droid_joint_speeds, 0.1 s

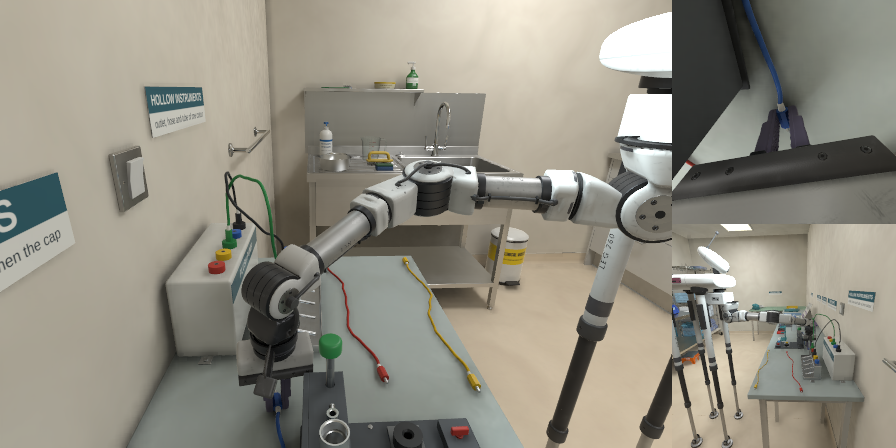R joints 24 92 -106 69 -88 79 -55, 863 80 841, 2 -10 -99, 98 17 0, 14. Torso joints 669. Base. Camera 805 550 1325, -7 -94 -35, -100 7 1

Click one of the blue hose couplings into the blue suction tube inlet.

[0.20, 0.28, 0.22, 0.15, 0.25, 0.24, -0.02, 1.00, 0.000, 0.000, 0.000, 0.00]
